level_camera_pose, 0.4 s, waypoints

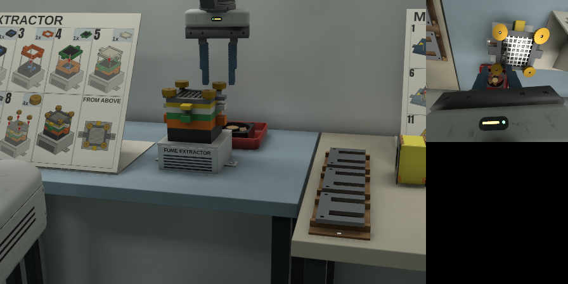R 8 188 1001, 0 100 0, -100 0 9, 36. Base. Camera 1141, 0 30 96, 100 1 0
R502547500500600500400500509036 B500500500

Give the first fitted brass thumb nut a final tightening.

R498544501501600500420501441036 B501500500
